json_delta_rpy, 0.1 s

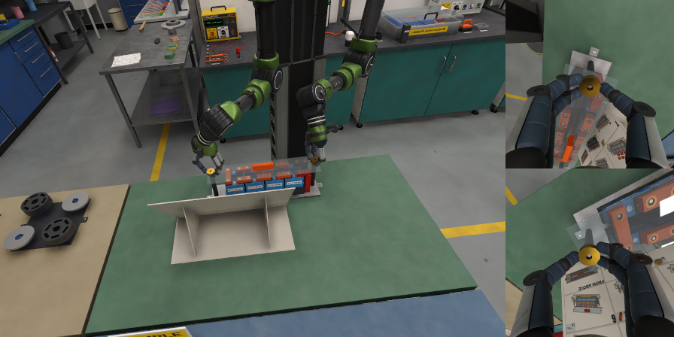R 275 -514 151, 1 1 -100, 53 85 1, 23, tips 0 -23 145, 12 17 146, -12 16 147. L 360 -135 151, -2 1 -100, 100 -2 -2, 22, tips 0 22 145, 12 -18 146, -12 -16 147. Base. Camera 1054 -543 859, -71 17 -69, 30 95 -7

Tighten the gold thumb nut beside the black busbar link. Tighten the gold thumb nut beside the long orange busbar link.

{"right": {"position": {"x": 0.4, "y": -0.3, "z": -0.1}, "rotation": {"roll": -0.2, "pitch": 0.1, "yaw": -7.6}, "grip": 0.06, "thumb": {"thumb_x": 0.0, "thumb_y": -2.9, "thumb_z": 1.0}, "index": {"index_x": 0.0, "index_y": 3.0, "index_z": 1.0}, "middle": {"middle_x": 0.0, "middle_y": 3.0, "middle_z": 1.0}}, "left": {"rotation": {"roll": -0.2, "pitch": -0.2, "yaw": -7.5}, "grip": 0.06, "thumb": {"thumb_x": 0.0, "thumb_y": 5.7, "thumb_z": 1.8}, "index": {"index_x": 0.0, "index_y": -3.9, "index_z": 1.8}, "middle": {"middle_x": 0.0, "middle_y": -4.3, "middle_z": 2.3}}}
